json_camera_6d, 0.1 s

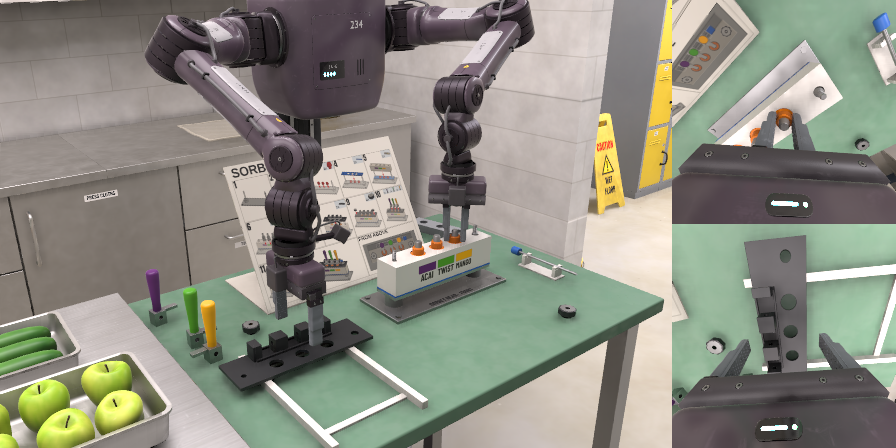R -64 167 1067, 2 93 36, 57 28 -77, 98. L 243 22 1307, 2 93 36, 98 4 -17, 22. Base. Camera 604, -2 -93 -36
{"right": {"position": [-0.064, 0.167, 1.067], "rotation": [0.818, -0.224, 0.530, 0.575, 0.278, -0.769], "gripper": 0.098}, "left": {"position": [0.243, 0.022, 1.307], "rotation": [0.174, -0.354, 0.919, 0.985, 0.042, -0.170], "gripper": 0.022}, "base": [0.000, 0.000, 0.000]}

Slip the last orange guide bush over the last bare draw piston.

{"right": {"position": [-0.064, 0.168, 1.067], "rotation": [0.818, -0.224, 0.530, 0.575, 0.278, -0.769], "gripper": 0.098}, "left": {"position": [0.244, 0.022, 1.307], "rotation": [0.173, -0.354, 0.919, 0.985, 0.042, -0.169], "gripper": 0.009}, "base": [0.000, 0.000, 0.000]}
